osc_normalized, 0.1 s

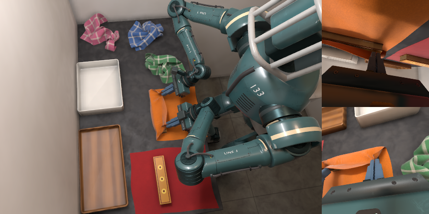R 353 -146 52, 70 0 -72, 1 -100 0, 2. L 356 11 52, 72 0 -70, -1 100 -1, 2. Camera 511 372 1063, -12 -40 -91, -99 15 6

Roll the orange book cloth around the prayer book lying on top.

[0.004, -0.008, -0.006, 0.000, -0.001, 0.014, 1.00, 0.002, 0.006, -0.006, 0.003, 0.009, 0.000, 0.99]
